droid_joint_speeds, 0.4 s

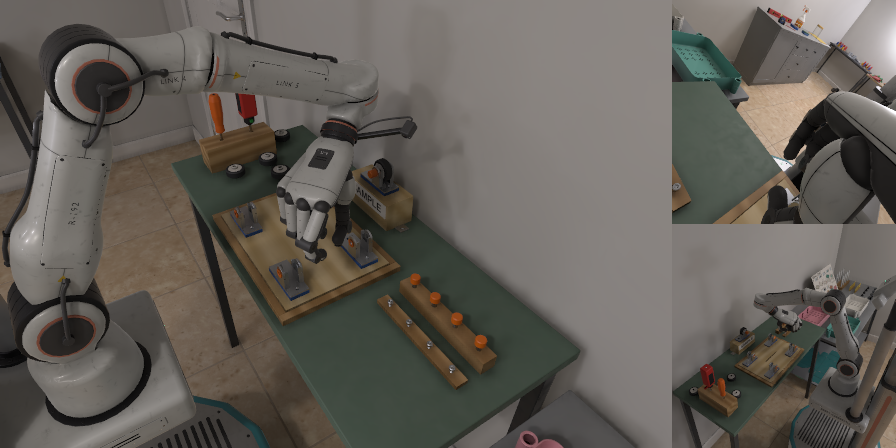R joints -4 20 93 -79 142 100, 473 -87 117, -13 -16 -98, -85 -48 20, 24, tips 24 33 156, 24 94 156, 9 62 105, -14 57 93, -31 55 84. Torso joints 356. Base. Camera 185 -621 665, 39 68 -62, 85 -52 -3

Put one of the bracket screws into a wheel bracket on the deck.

[0.04, 0.09, -0.08, -0.15, -0.11, -0.56, 0.91, 0.000, 0.008, 0.001, 0.000, -0.010, 0.000, 0.000, 0.000, 0.000, 0.000, 0.000, 0.000, 0.000, 0.000, 0.000, 0.000, 0.000, 0.000, 0.000]
